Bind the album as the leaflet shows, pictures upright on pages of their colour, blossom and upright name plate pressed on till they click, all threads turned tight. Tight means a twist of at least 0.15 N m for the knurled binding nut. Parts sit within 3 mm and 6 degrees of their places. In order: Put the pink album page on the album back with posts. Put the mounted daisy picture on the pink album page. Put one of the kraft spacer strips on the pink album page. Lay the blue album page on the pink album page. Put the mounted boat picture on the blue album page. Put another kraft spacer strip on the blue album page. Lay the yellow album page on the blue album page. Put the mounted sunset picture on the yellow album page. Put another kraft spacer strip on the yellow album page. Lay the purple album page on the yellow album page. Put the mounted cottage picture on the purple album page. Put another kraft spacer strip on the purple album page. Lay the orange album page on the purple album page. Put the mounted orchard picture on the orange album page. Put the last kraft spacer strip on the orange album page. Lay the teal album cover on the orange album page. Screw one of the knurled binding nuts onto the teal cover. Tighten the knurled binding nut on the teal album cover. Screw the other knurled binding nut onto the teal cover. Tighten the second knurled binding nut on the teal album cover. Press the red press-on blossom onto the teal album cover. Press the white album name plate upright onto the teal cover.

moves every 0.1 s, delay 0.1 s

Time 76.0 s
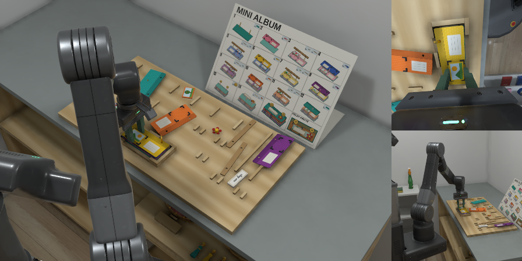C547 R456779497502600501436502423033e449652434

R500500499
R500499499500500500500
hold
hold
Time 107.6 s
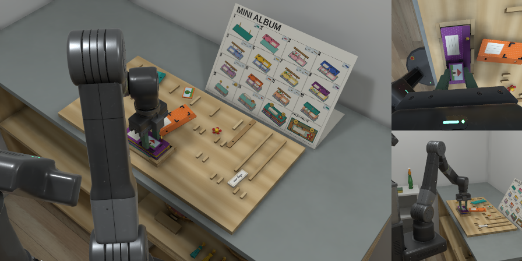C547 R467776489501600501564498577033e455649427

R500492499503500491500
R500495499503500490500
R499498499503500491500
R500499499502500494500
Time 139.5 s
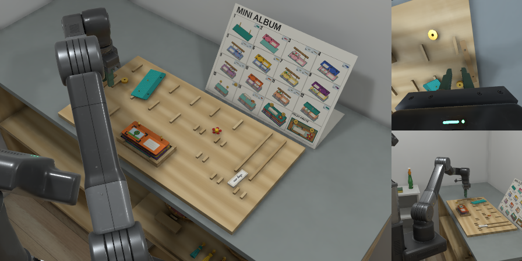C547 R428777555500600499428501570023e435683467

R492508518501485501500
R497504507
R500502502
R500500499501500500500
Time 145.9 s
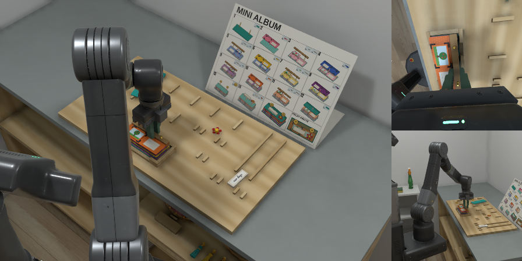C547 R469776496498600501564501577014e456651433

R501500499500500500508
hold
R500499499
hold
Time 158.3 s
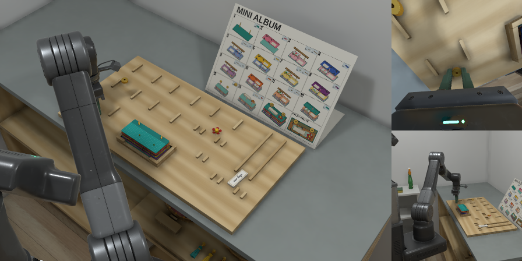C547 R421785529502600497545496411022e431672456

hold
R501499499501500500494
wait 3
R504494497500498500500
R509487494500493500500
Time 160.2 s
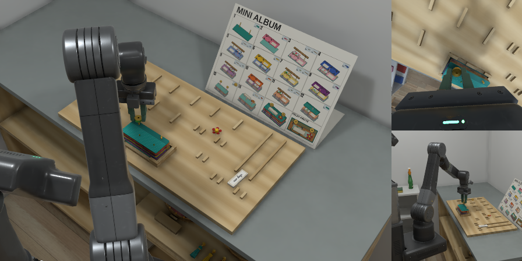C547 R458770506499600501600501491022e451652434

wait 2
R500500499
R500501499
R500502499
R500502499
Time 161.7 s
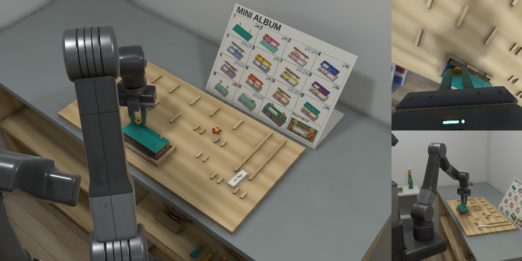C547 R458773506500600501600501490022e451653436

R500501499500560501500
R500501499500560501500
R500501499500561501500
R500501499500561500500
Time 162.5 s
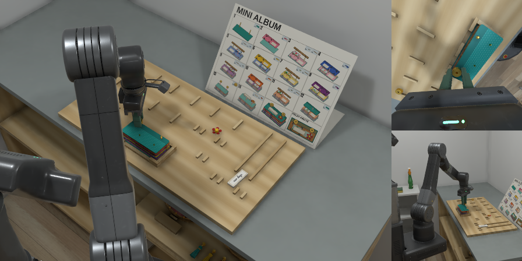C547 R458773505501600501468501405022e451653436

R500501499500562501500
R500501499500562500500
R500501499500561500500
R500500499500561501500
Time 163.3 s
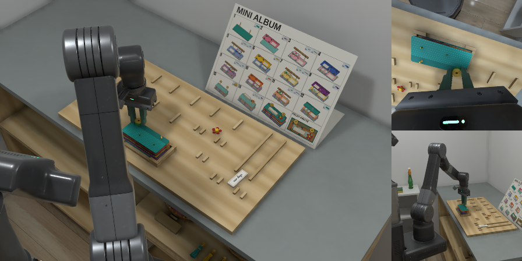C547 R458773505501600500415501552022e451653436

R501500499500561501500
R500500499500560500500
R500500499500560500500
R500500499500560500500
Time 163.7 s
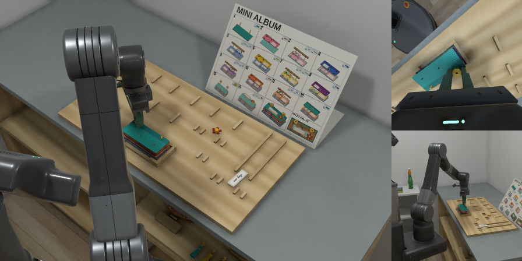C547 R458773506500600500488500599022e451653436

R500500499500561500500
R500500499500561500500
R500500499500560500500
R500500499500556500510
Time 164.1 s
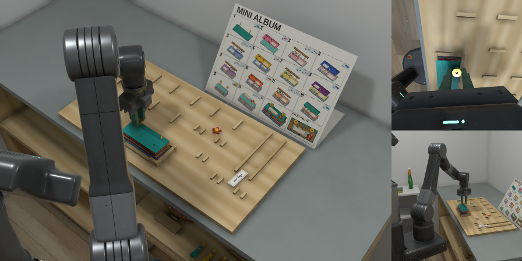C547 R458773506500600500562500579022e451653436

R500500499500536500500
hold
hold
hold
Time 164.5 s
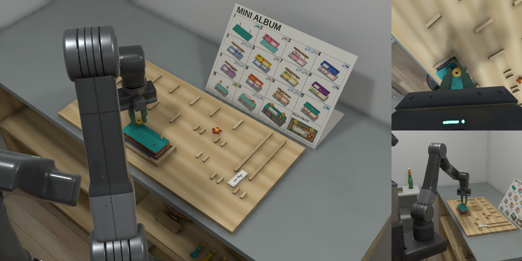C547 R458773506500600500593500536032e451653436

hold
R500499499500496500500
R500499499500476500500
R501499499501453500500
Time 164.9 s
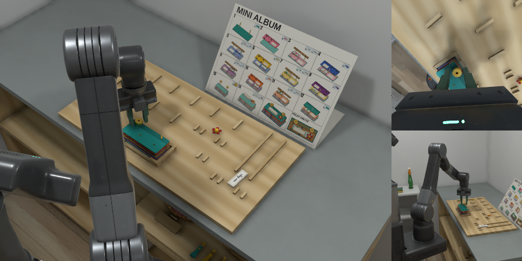C547 R457773506500600500591500542032e451653436

R501499499501442500500
R500499498500440500500
R500499499500439500500
R501500499500439500500
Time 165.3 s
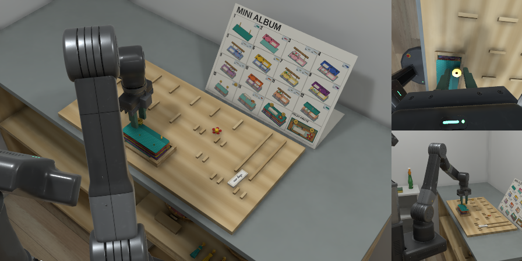C547 R457773506500600500529500596032e451653436

R501500499500440500500
R500499499500440500500
R500499499500440500500
R500499499500440500500
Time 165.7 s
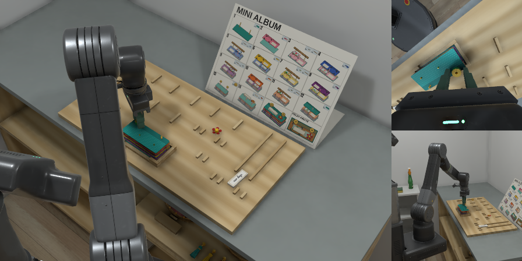C547 R458773506500600500443500582032e451653436

R500499499500440500500
R500499499500439500500
R501499499500439500500
R501499499500440500500
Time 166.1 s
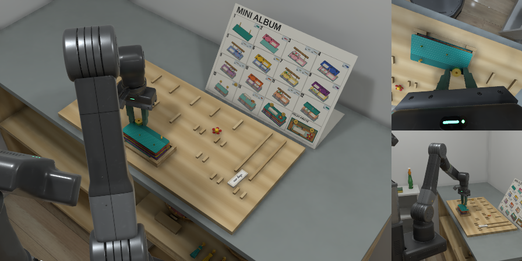C547 R458773506500600500400500507032e451653436

R500499499501440500500
R500499499501440500500
R500499498500440499500
R500499498500440499500
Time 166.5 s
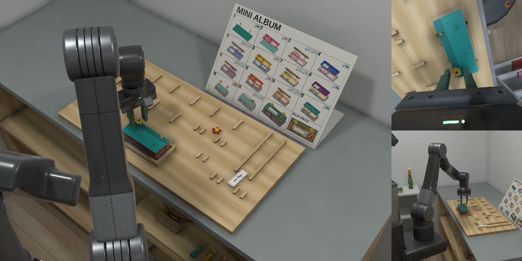C547 R458773506500600500424500435032e451653436

R500499499500439500500
R501499499500439500500
R501500499500440500500
R500499499500440500500
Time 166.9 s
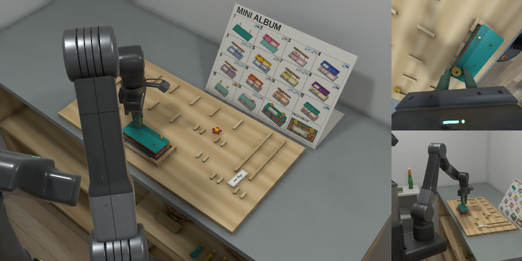C547 R458773506500600500504500400032e451653436

R500499499501440500500
R500499499501440500500
R500499499500440500500
R500499499500443500486
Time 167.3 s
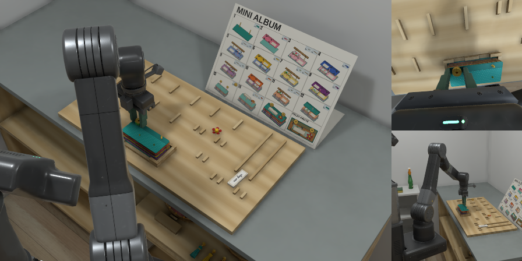C547 R458773506500600501586501449032e451653436

R501499499500464500500
R501499499500487500500
hold
hold
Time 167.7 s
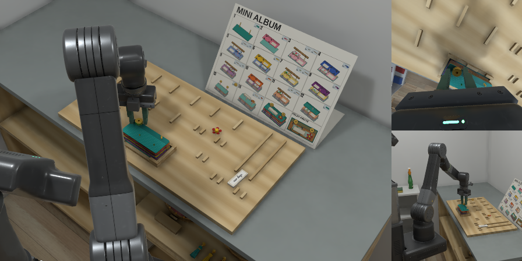C547 R458773506500600500600500490022e451653436

hold
R500500499500500500495
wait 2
R500500499500525500500
R500500499500550500500
R500500498500559500500
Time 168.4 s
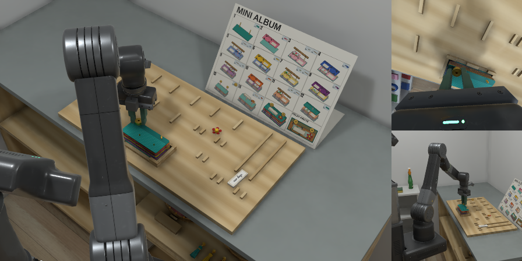C547 R458773506500600500594500466022e451653436

R500500498500560500500
R500500499500561500500
R500500499500560500500
R500500499500560500500
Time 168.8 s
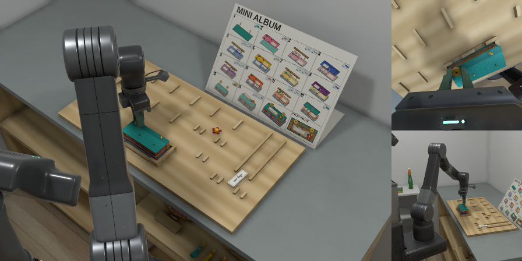C547 R458773506500600500522500403022e451653436

R500500499500561500500
R500500499500561500500
R500500499500560500500
R500500499500560500500
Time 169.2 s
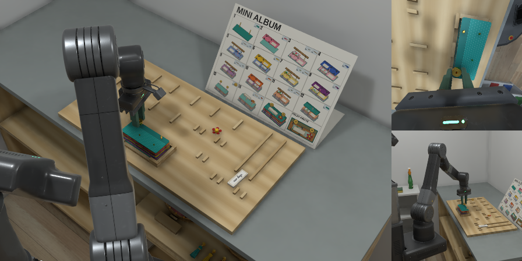C547 R458773505501600500447500415022e451653436

R500500499500560500500
R500500499501560500500
R501500499501561500500
R501500499500561501500
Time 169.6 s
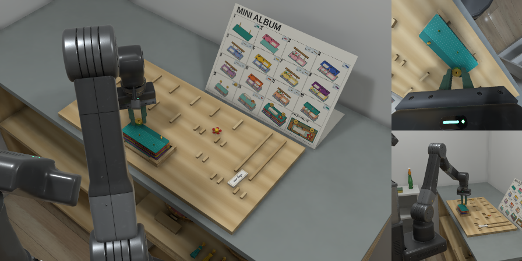C547 R458773505501600500401501488022e451653436

R501500499500560501500
R500500499500560500500
R500500499500561500500
R500500499500561500500
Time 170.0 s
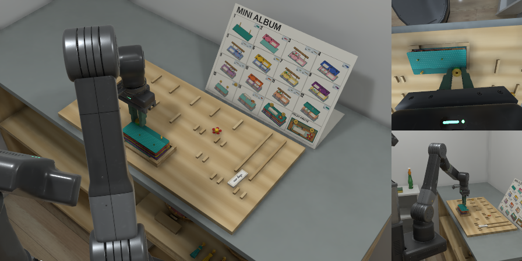C547 R458773506500600500429500570022e451653436

R500500499500560500500
R500500499500560500500
R500500499500560500500
R500500499500561500500
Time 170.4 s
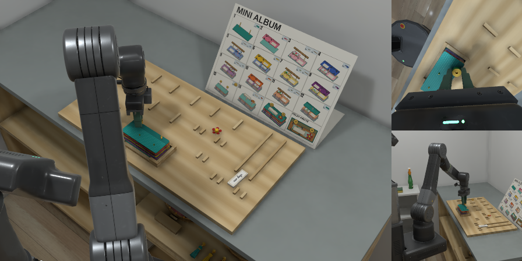C547 R458773506500600500521500598022e451653436

R500501499500561500500
R500501499500560500500
R500501499500556500510
R500501499500536500509
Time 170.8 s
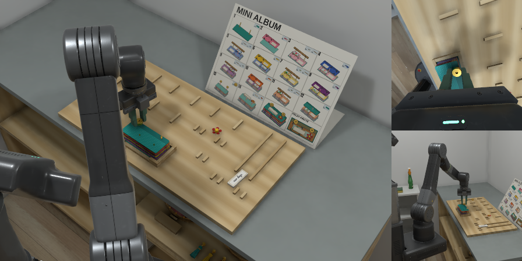C547 R458773506500600500584500555022e451653436

hold
R500500499
R500499499501496500500
R501499499501475500500
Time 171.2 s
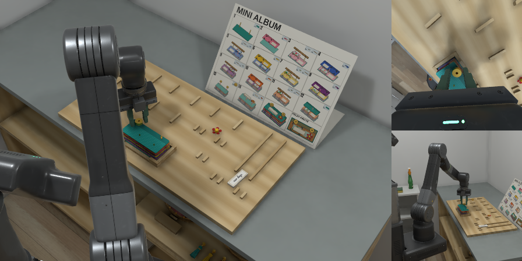C547 R458774506500600500593500536031e451654437

R501499498500453500500
R500499499500442500500
R500499499500440500500
R500499499500439500500
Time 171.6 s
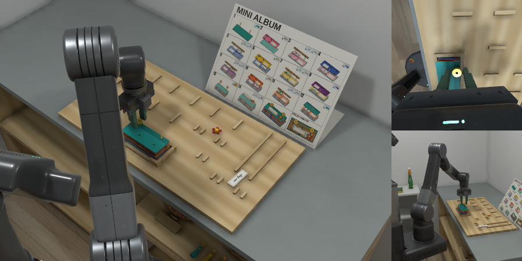C547 R458774506500600500540500592031e451653436

R501499499500439500500
R501499499500440500500
R500499499500440500500
R500499499500440500500
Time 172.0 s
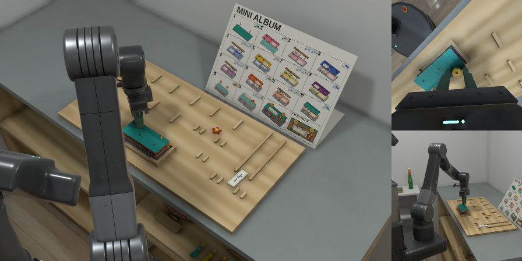C547 R458774506500600500463500593031e451653437

R500499499500440500500
R501499499500440500500
R500499499500439500500
R500499499500439500500
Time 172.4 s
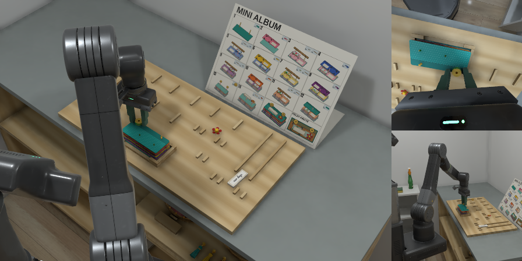C547 R458773506500600500404500530031e451653437

R500500499500440500500
R500500499500440500500
R500499499500440500500
R500499499501440500500
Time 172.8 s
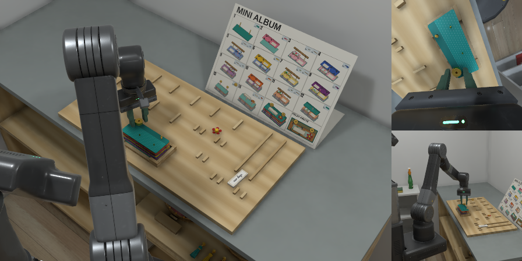C547 R458774506500600500417500444031e451654437

R501499499501439500500
R501499498500439500500
R500499499500440500500
R500499499500440500500
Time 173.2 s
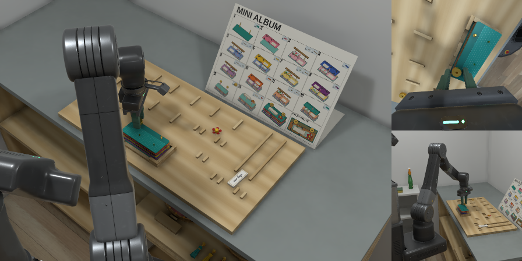C547 R458773506500600500503500400031e451653436

R500499499501440500500
R500499499501440500500
R500499499500440500500
R501499499500439500500
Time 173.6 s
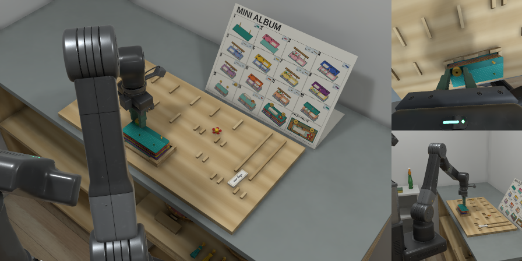C547 R457773506500600500580501440031e451653436

R501499499500443500487
R500499498501465500500
R500499499501487500500
hold
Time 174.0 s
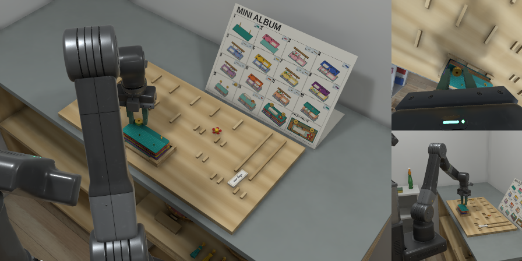C547 R457773505499600501599501490022e451653436

hold
hold
R500499499500500500495
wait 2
R500499499500525500500
R500499499500550500500
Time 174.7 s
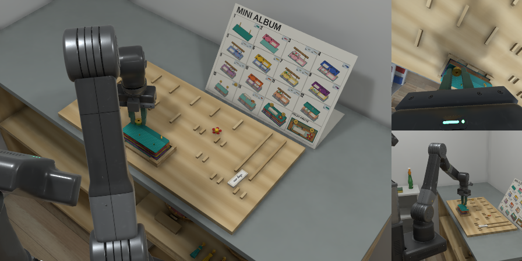C547 R458773506499600501599501486022e451653436

R500499499500560500500
R500499498500560500500
R501500498500560500500
R501500499500561500500
